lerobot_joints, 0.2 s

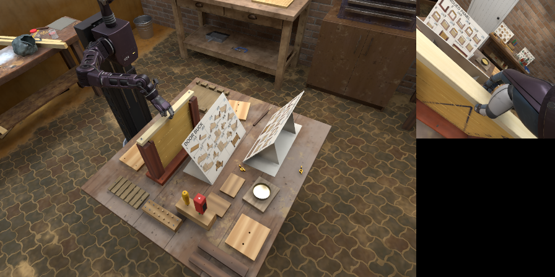R joints 108 48 -113 81 82 -52 37, 624 -255 325, -1 0 -100, 100 2 -1, 28, tips 13 19 104, 19 60 105, 6 60 105, -8 33 49, -16 30 49. Torso joints 742. Base. Camera 1368 -863 1232, -41 49 -77, 82 56 -8
{"j1.pos": 108.4, "j2.pos": 48.0, "j3.pos": -112.7, "j4.pos": 81.4, "j5.pos": 82.1, "j6.pos": -52.3, "j7.pos": 37.2, "grip.pos": 35, "thumb_x.pos": 13.3, "thumb_y.pos": 19.2, "thumb_z.pos": 104.4, "index_x.pos": 19.3, "index_y.pos": 60.1, "index_z.pos": 105.4, "middle_x.pos": 5.8, "middle_y.pos": 59.9, "middle_z.pos": 105.0, "ring_x.pos": -7.9, "ring_y.pos": 33.5, "ring_z.pos": 48.8, "little_x.pos": -16.0, "little_y.pos": 29.7, "little_z.pos": 49.1, "t1.pos": 742.1, "forward.pos": 0.0, "left.pos": 0.0, "turn_left.pos": 0.0}

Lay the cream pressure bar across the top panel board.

{"j1.pos": 107.9, "j2.pos": 48.2, "j3.pos": -112.7, "j4.pos": 81.5, "j5.pos": 81.6, "j6.pos": -51.8, "j7.pos": 37.5, "grip.pos": 17, "thumb_x.pos": 15.8, "thumb_y.pos": 47.2, "thumb_z.pos": 94.2, "index_x.pos": 17.8, "index_y.pos": 44.6, "index_z.pos": 101.3, "middle_x.pos": 5.1, "middle_y.pos": 45.7, "middle_z.pos": 99.8, "ring_x.pos": -8.0, "ring_y.pos": 33.5, "ring_z.pos": 48.4, "little_x.pos": -15.5, "little_y.pos": 29.6, "little_z.pos": 48.7, "t1.pos": 742.2, "forward.pos": 0.0, "left.pos": 0.0, "turn_left.pos": 0.0}
